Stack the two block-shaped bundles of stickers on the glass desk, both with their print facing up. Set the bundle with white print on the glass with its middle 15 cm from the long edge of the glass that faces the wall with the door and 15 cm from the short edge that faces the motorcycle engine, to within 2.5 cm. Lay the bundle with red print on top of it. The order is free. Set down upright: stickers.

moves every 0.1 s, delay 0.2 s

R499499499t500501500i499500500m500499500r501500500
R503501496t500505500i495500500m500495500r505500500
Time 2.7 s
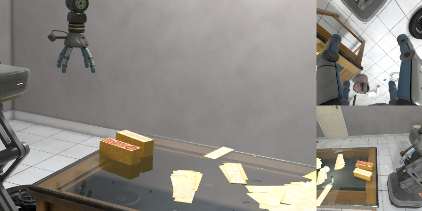C514 R430576696499600499543501591126t500427623i572500623m500572623r428500623e384476668

R509504491t500504500i496500500m500496500r504500500
R517508483500498499500t500509503i487500504m500487504r513500504
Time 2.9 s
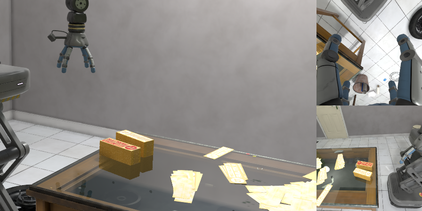C514 R430576695499600499542501591126t500428623i572500623m500572623r428500623e384476668

R526512475499495499500t500501500i499500500m500499500r501500500
R532514470498493499500t500508502i487500503m500487503r513500503
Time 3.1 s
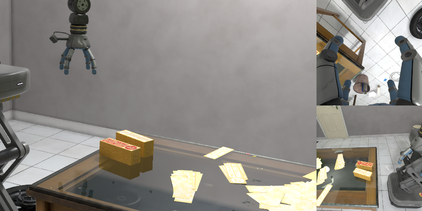C514 R433578693499600499542501591123t500432623i568500624m500568624r432500624e386477668

R535516468498491498500t500514502i477500502m500477502r523500502
R536517467498491497500t500501500i499500500m500499500r501500500
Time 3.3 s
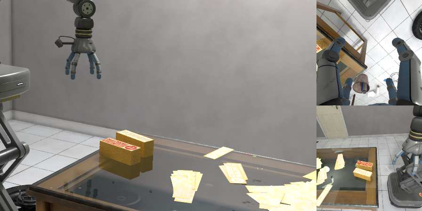C514 R439581687500600499538502592116t500435625i564500625m500564625r436500625e390479667

R536517467498491498500t500493498i511500497m500511497r489500497
R535517467497491498500t500489497i517500496m500517496r483500496
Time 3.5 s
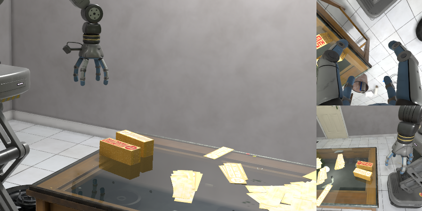C514 R447585680501600497532502595095t500443626i551500627m500551627r449500627e395482665

R535517466497491498500
R535517467498491498500
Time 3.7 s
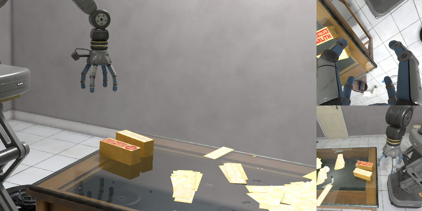C514 R455588673502600496525503597111t500436625i560500626m500560626r440500626e401487663

R536517467498491497500
R536517467498491497500
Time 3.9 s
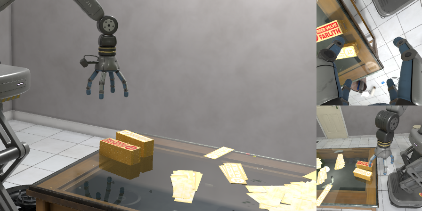C514 R463593666503600495519505598120t500433623i566500624m500566624r434500624e407492660

R535519468498491498500
R531522471498491498500
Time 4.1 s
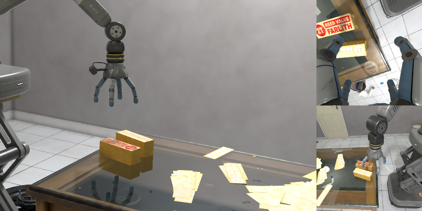C514 R471597659505600494512506599121t500433623i567500623m500567623r433500623e412498657

R527526475498492498500
R519526482498495498500
